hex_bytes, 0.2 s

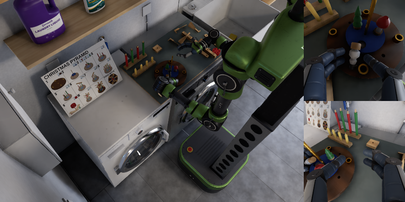R 200 1225 1114, -90 42 12, 14 0 99, 39, tips 0 -28 145, 12 27 147, -12 27 147. L 120 1292 933, -7 72 69, 100 8 2, 41, tips 0 29 146, 12 -28 146, -12 -28 146. Base. Camera 2198, 1 86 51, 100 -1 0

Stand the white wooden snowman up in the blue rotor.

800800800800800800B01800800800800800800800800800800800800800800800BF78007C27FD8008457F88008457F8800800800
